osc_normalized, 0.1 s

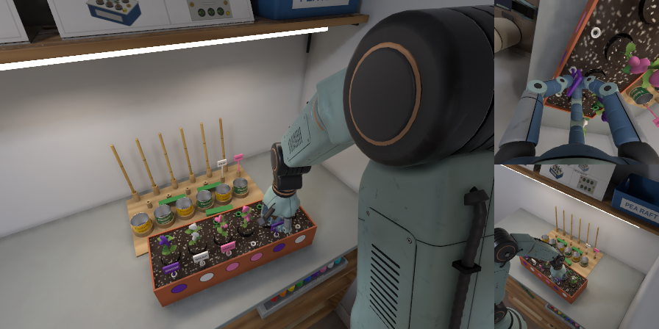R 377 -108 1008, 7 0 -100, 99 -9 7, 3, tips 0 -14 146, 6 3 146, -6 3 146. Base. Camera 45 169 1574, 68 -37 -63, -48 -88 0

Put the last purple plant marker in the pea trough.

[-0.002, 0.001, -0.018, 0.000, 0.000, 0.000, 1.00, 0.000, 0.000, 0.000, 0.000, 0.000, 0.000, 0.000, 0.000, 0.000, 0.000, 0.000, 0.000]
